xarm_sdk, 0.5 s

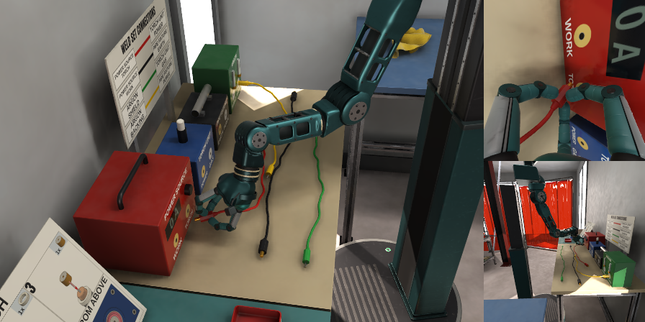R 588 185 49, 70 -7 -71, 46 -72 52, 17, tips 0 -19 136, 10 6 135, -17 10 137. Base. Camera 543 1099 943, -5 -78 -62, -99 10 -5
arm.set_servo_cartesian([588.3, 184.7, 49.4, 144.1, -28.5, 51.3])
arm.set_gripper_position(96)
arm.move_thumb(0.0, -18.8, 136.4)
arm.move_index(10.1, 5.8, 134.6)
arm.move_middle(-16.8, 9.7, 136.5)
base.move(0.0, 0.0, 0.0)

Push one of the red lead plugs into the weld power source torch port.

arm.set_servo_cartesian([589.1, 173.9, 57.5, 127.3, -23.5, 40.8])
arm.set_gripper_position(11)
arm.move_thumb(0.0, -11.8, 131.4)
arm.move_index(6.8, 4.2, 133.1)
arm.move_middle(-6.8, 2.7, 128.0)
base.move(0.1, 0.0, 0.0)
